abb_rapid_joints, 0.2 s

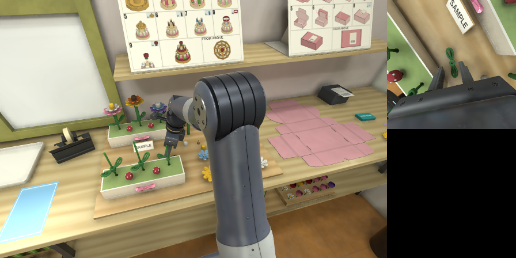R joints -6 36 82 17 57 103, 548 109 70, 8 26 -96, 96 -28 0, 37. Torso joints 360. Base. Head -14 41. Camera 23 133 634, 73 -18 -66, -24 -97 0
MoveAbsJ [-6.1,35.9,81.8,17.4,57.3,103.4], vmax, fine, tool0;
g_MoveTo 37.3;
Set_torso [360.3];
Set_base [0.0,0.0,0.0];
Set_head [-14.1,41.2];

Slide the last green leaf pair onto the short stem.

MoveAbsJ [-6.3,36.1,82.3,16.4,56.0,105.7], vmax, fine, tool0;
Set_base [-0.1,0.2,0.0];
